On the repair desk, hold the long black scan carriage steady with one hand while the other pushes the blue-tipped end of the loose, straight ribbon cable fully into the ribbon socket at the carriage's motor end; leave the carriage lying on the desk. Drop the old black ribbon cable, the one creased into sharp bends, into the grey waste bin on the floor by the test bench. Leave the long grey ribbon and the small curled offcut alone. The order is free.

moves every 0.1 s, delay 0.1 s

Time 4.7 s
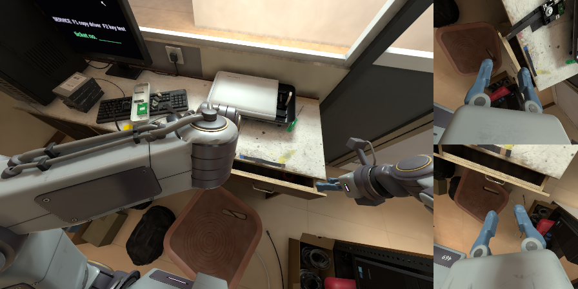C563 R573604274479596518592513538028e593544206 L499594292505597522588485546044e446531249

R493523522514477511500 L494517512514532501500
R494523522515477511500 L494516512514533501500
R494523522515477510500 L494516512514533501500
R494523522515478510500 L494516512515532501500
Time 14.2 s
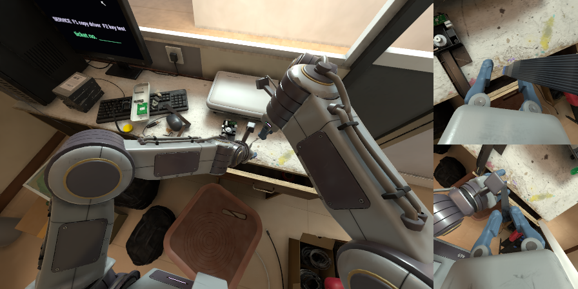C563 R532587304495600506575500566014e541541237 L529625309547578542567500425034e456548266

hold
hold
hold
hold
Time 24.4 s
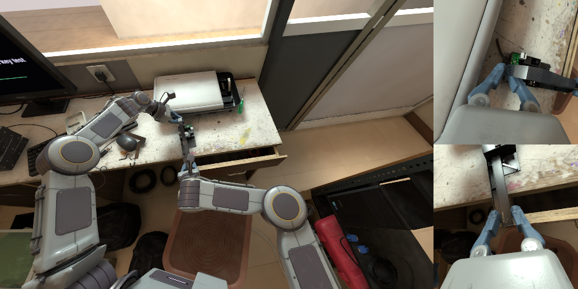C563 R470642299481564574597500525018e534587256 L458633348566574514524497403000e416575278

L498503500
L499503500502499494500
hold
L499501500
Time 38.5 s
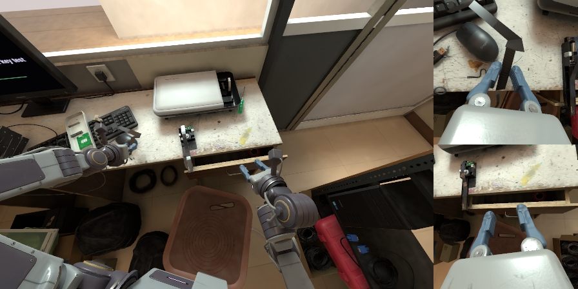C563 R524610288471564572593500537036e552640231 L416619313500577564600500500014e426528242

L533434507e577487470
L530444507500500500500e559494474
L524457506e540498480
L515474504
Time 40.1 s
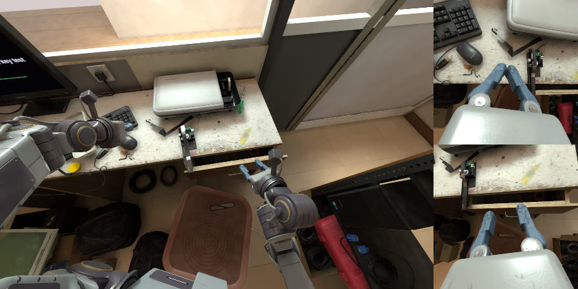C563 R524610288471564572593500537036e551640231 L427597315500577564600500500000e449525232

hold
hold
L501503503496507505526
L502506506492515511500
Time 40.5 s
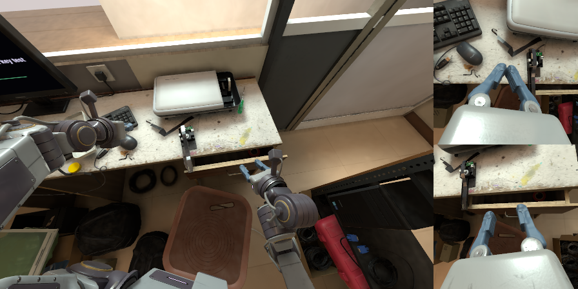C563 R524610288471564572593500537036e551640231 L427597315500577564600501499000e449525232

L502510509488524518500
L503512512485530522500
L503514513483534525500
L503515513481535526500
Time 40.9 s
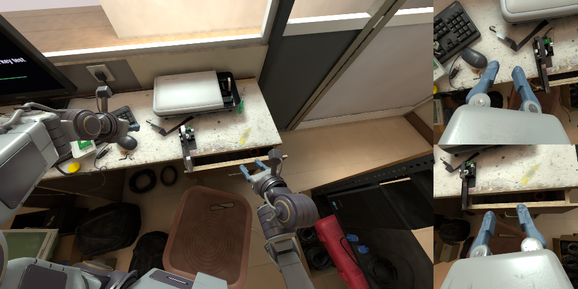C563 R524610288471564572593500537036e552640231 L428601318499586551593519470026e450527240

L502515513481536527500
L502515513481536527500
L502514514482536527500
L502514514482536527500
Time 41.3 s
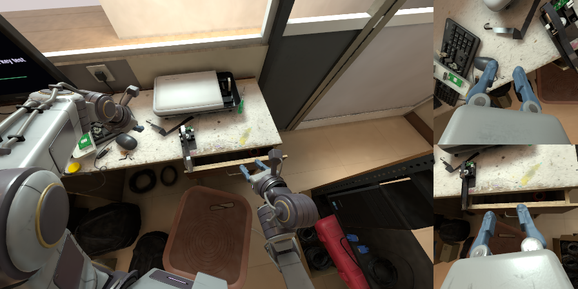C563 R524610288472564572593500537036e552640231 L428605323490593534566532432026e455533249

L502515515481536527500
L502518516481536527500
L502523518481535527500
L503529521482535527500
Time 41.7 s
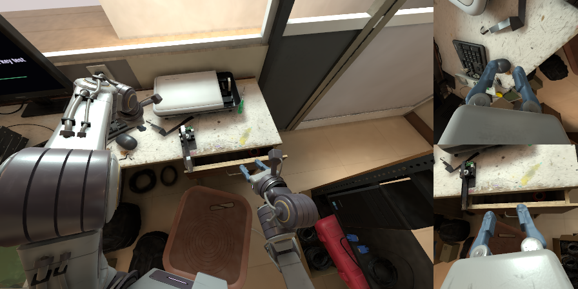C563 R524610288472564572593500537036e552640231 L428611328473594522525528407026e461542258

L503537524482536527500
L504543526482536527500
L505547528481536526500
L505547528482535526500
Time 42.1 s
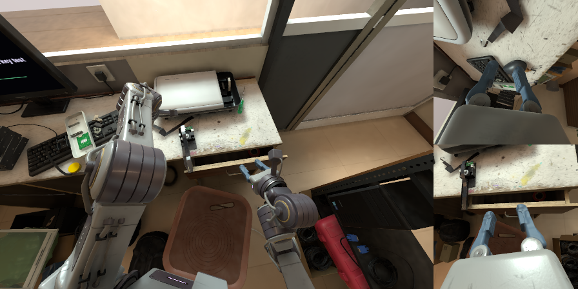C563 R524609288472564572593500537036e552640231 L429623335454587516482509402026e468557267

L504541525485530522500
L504532519489524517500
L502520513493515511500
L501511507497508506500
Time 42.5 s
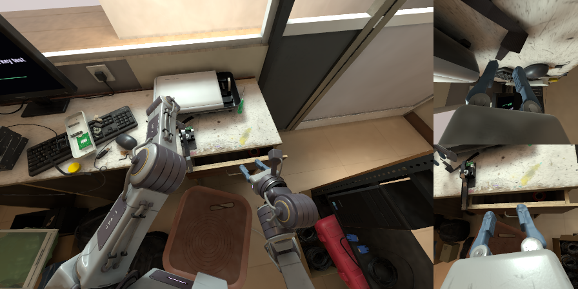C563 R524609288472564572593500537036e551640231 L430634342442579518455488411026e470572272

hold
hold
hold
L498503501
L496508502500501500500
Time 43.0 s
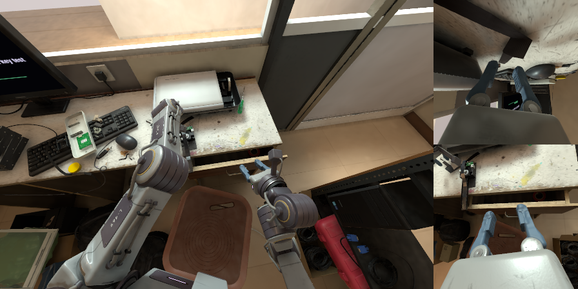C563 R524610288471564572593500537036e551640231 L431635343441578519453486413026e470573272

L494513503499501501500
L493516503
L494515503
L495512502
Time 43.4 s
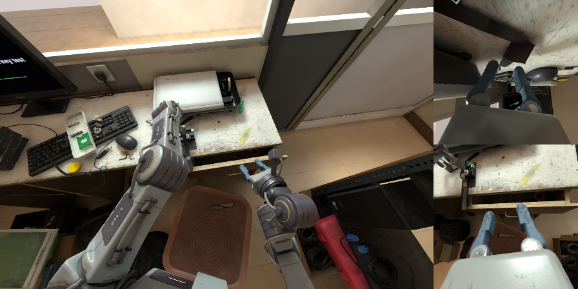C563 R524610288471564572593500537036e551640231 L429639344440578519452485413026e469576274

L497508502
hold
hold
hold
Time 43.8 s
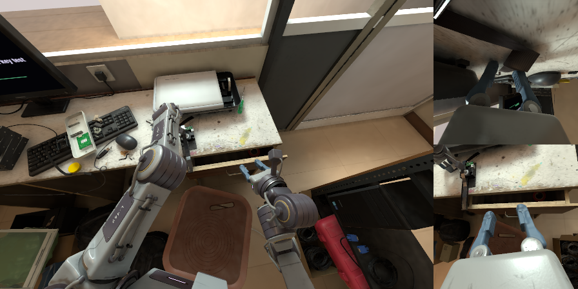C563 R524610288471564572593500537036e551640231 L428641344440578519452485413026e468577274

L499501500499500500474
hold
hold
L499501499500500500500
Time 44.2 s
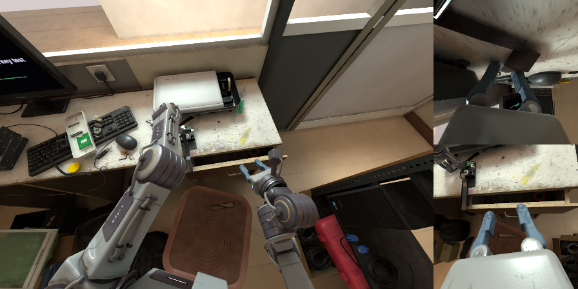C563 R524610288471564572593500537036e551640231 L428641344440578519452484414016e468578274

hold
hold
hold
hold
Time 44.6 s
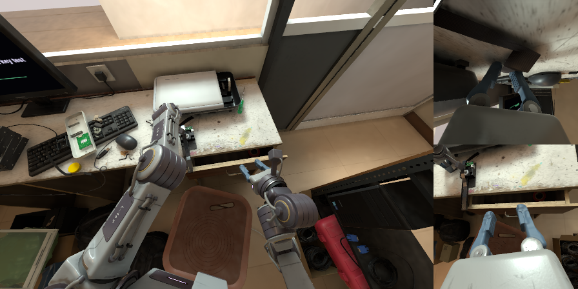C563 R524609288471564572593500537036e551640231 L428642344440578519452484414014e468577274

hold
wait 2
Le497492500
Le494488501
L500500500e492486501
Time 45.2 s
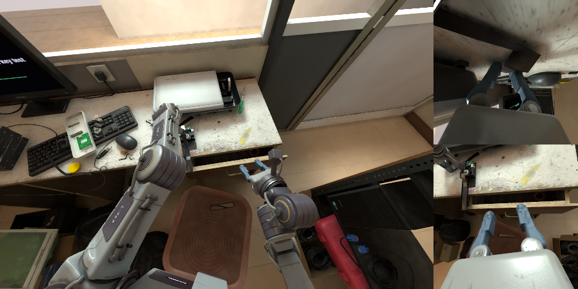C563 R524609288471564572593500537036e552640231 L428641344440578519452485414014e467576274

L501500500e489488503
Le487490504
Le485493505
Le484496506
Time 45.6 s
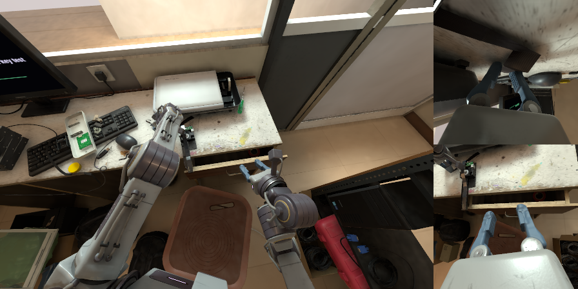C563 R524610288471564572593500537036e551640231 L428642344440578519452484414014e464572275

L498499498e484497506
L491495492e486488502
L483489485e487476497
L477480479
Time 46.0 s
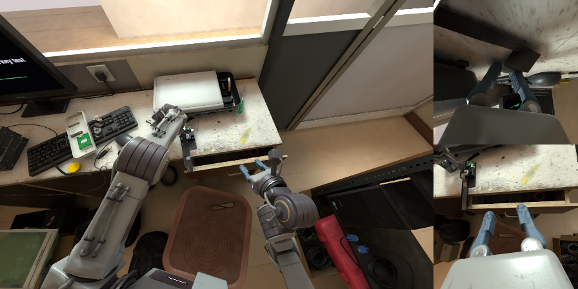C563 R524610288471564572593500537036e551640231 L427641343440578519452485414014e459569276

L475471477
L478462479
L482456481
L488452482
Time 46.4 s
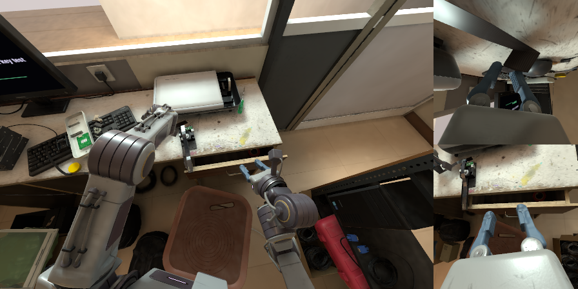C563 R524610288471564572593500537036e551640231 L420632337440578520452485414014e456556272

L494451481500500500500
L501453478502504500500
L508457473504508499500e495456461
L513461469506514498500
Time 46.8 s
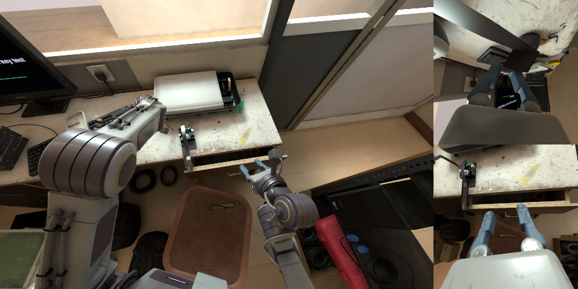C563 R524610288471564572593500537036e551640231 L418616329441578523449486415014e456544262

L517464466508517498500
L518466465509519497500
L519469466509518497500
L516474471508516497500
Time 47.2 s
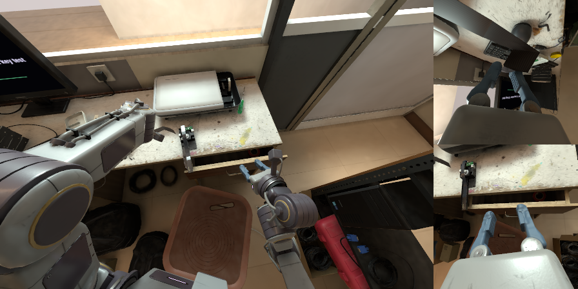C563 R524610288471564572593500537036e551640231 L423606320448576539435494424014e453530245

L512481478505512498500
L507488487503507499500
hold
hold
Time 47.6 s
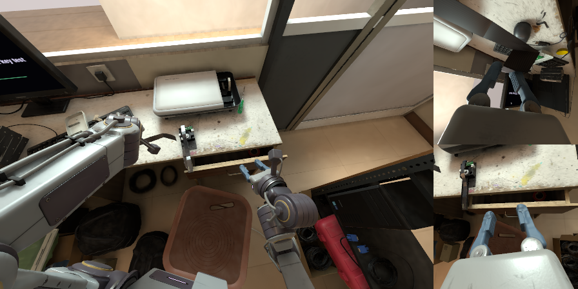C563 R524610288471564572593500537036e551640231 L427600313455574550426500433014e452526235

hold
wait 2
B499503501
B497507503
B495512505
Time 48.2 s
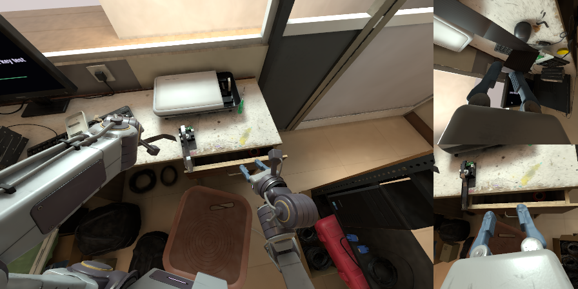C563 R524610288472564572593500537036e551640231 L427600313455574550426500433014e451526234

B493516506
B491521508
B489525510
B488529512
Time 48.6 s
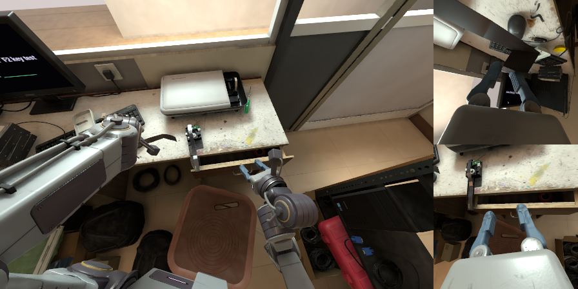C563 R524610288471564572593500537036e550640231 L427600313455574550426500433014e450526234

B486533513
B484537515
B482541517
B481545518
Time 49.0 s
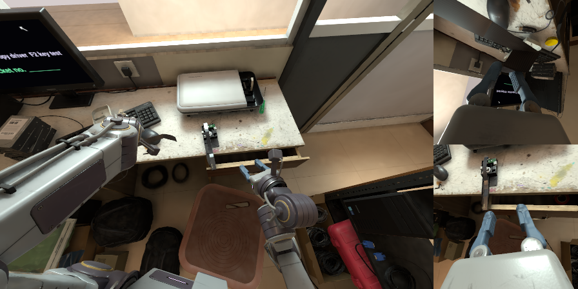C563 R524610288471564572593500537036e551640231 L427600313455574550426500433014e451526234

B479549519
B477552521
B476555522
B475558523
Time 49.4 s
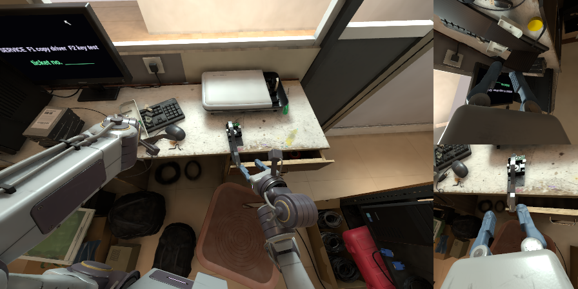C563 R524610288471564572593500537036e548640231 L427600313455574550426500433014e448526234

B474560524
B472563525
B471565526
B470567527
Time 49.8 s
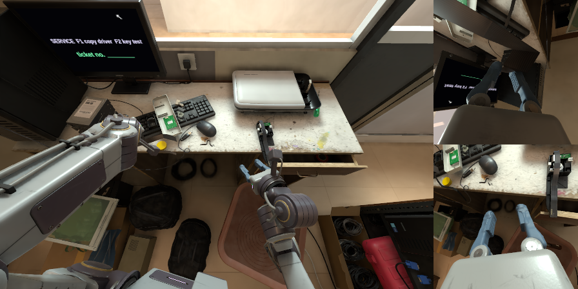C563 R524610288471564572593500537036e547640231 L427600313455574550426500433014e447526233

B470568528
B469570529
B469571529
B468573529
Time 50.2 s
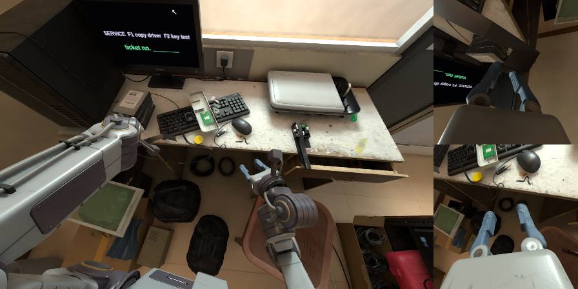C563 R524610288472564572593500537036e547640231 L427600313455574550426500433014e447526233

B468573529
B467573529
B467573530
B468573530
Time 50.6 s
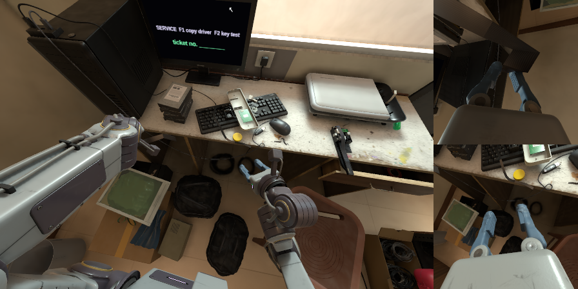C563 R524610288471564572593500537036e547640231 L427600313455574550426500433014e447526233

B468573529
B468572529
B469571528
B470569528
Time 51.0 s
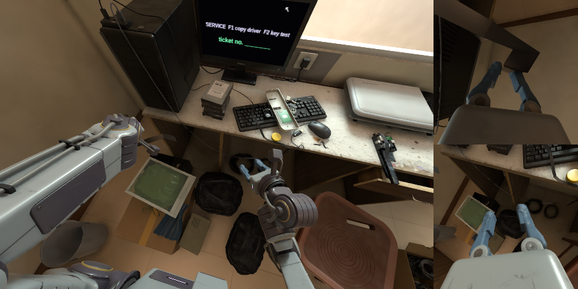C563 R524610288471564572593500537036e547640231 L427600313455574550426500433014e447526233

B470568527
B471566527
B472564526
B473561525
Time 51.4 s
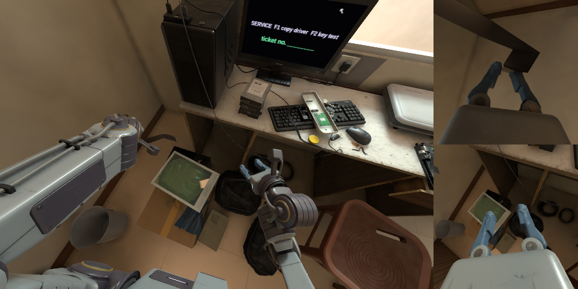C563 R524610288471564572593500537036e548640231 L427600313455574550426500433014e448526234

B474559524
B475556522
B477553521
B479550520
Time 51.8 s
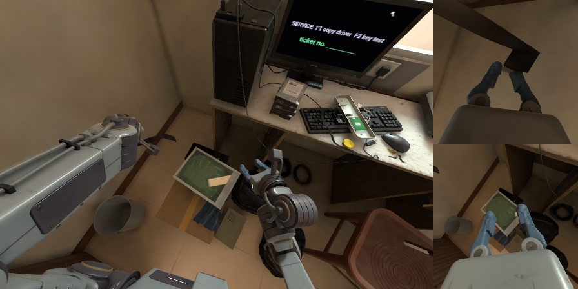C563 R524610288471564572593500537036e549640231 L427600313455574550426500433014e449526234

B480546519
B481543517
B483539516
B485535514
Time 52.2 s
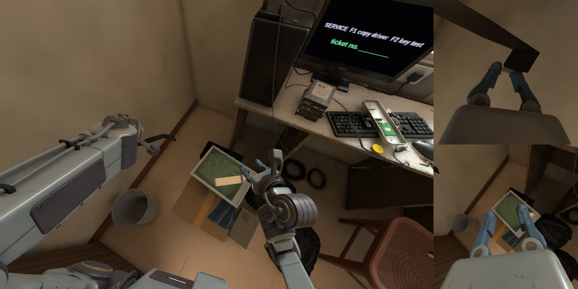C563 R524610288471564572593500537036e549640231 L427600313455574550426500433014e449526234

B487531512
B489527510
B491522509
B493518508
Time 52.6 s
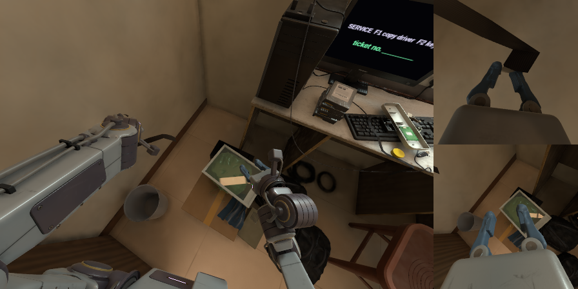C563 R524610288471564572593500537036e552640231 L427600313455574550426500433014e452526235

B494514506
B496509504
hold
hold
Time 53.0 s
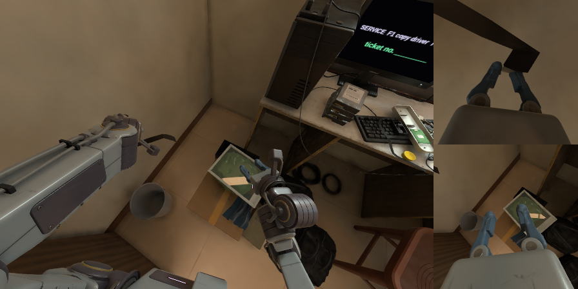C563 R524610288471564572593500537036e552640231 L427599313455574550426500433014e452526235

hold
hold
hold
hold
